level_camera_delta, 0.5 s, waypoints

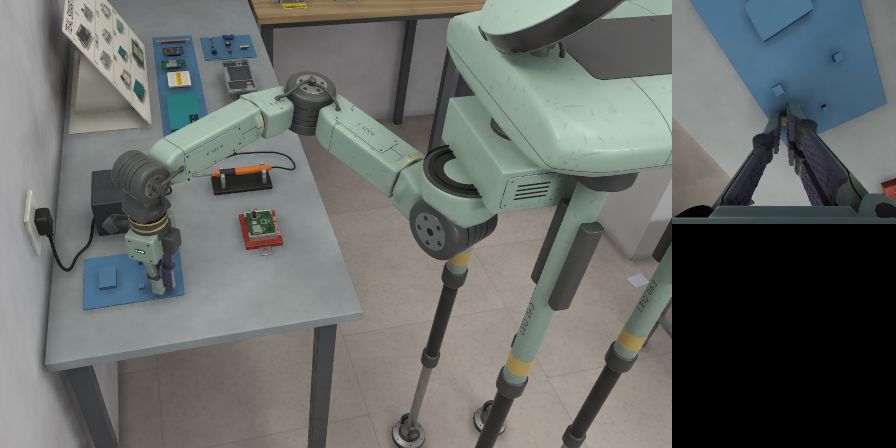R -271 896 803, 0 100 -1, 25 1 97, 6. Base. Camera 921, 4 67 74, 100 -6 0

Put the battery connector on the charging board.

R516475518503513518494
